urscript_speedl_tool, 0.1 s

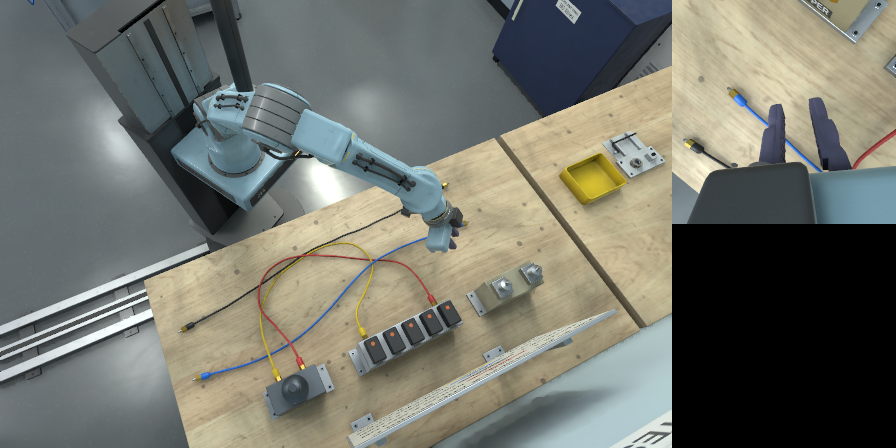R 286 878 377, 56 81 -18, -29 -1 -96, 23. Camera 975, 1 91 42, 100 -1 0

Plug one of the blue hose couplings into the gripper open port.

speedl(in_tool([0.021, -0.114, 0.024, 0.39, 0.01, -0.57]), a=5)
rq_move(175)
